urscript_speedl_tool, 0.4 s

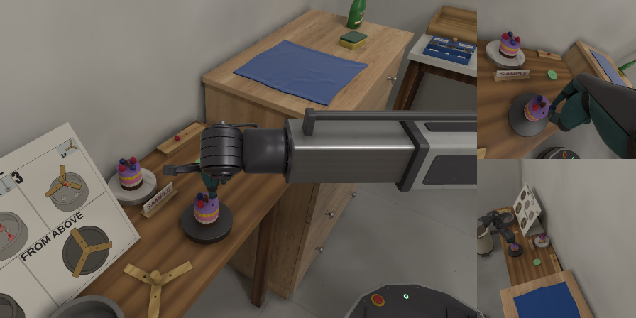R -37 565 552, 0 100 0, -7 0 100, 0, tips 15 35 122, 16 62 122, 7 34 79, -8 30 71, -17 31 64. Base. Camera 1495, 2 65 76, 100 -3 0

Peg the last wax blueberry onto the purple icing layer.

speedl(in_tool([0.000, -0.004, 0.052, -0.05, 0.00, 0.00]), a=5)
rq_move(255)
set_thumb([0.000, 0.000, 0.000])
set_index([0.000, 0.000, 0.000])
set_middle([0.000, 0.000, 0.000])
set_ring([0.000, 0.000, 0.000])
set_little([0.000, 0.000, 0.000])
set_base([0.000, 0.000, 0.000])
